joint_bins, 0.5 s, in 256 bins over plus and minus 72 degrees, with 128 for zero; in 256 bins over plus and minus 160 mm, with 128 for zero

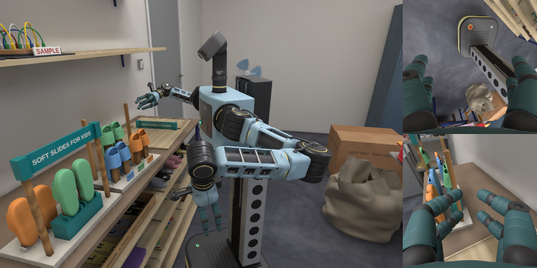R joints 127 134 -107 120 -46 63 -143, 377 -407 257, 75 62 -23, 63 -78 -6, 19, tips 19 -18 131, 19 18 131, -19 18 131, -19 -18 131. L joints 104 118 -95 123 -68 105 -78, 242 413 138, -13 -37 -92, 6 -93 36, 112, tips 19 66 131, 19 -66 131, -19 -66 131, -19 66 131. Torso joints 657. Base. Camera 399 956 594, -25 -90 -37, -96 27 -2

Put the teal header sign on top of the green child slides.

113 137 145 123 110 128 146 43 128 128 128 128 128 128 128 128 128 128 128 128 128 128 128 128 128 128 128 255 128 128 128 128 128 128 128 128 128 128 128 128 129 128 128 128
